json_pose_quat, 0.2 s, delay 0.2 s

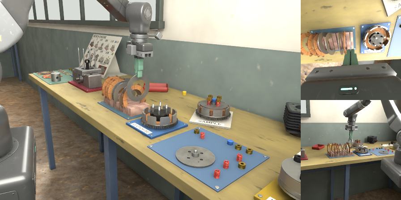R 551 297 166, -1 3 -100, 26 -97 -3, 1. Base. Camera 215 -562 360, 39 87 -31, 91 -41 2
{"arm": {"position": [0.551, 0.297, 0.166], "rotation": [0.015, -0.992, -0.129, 0.002], "gripper": 0.001}, "base": [0.000, 0.000, 0.000]}

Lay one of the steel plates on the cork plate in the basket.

{"arm": {"position": [0.561, 0.260, 0.163], "rotation": [0.147, -0.981, -0.127, 0.025], "gripper": 0.000}}
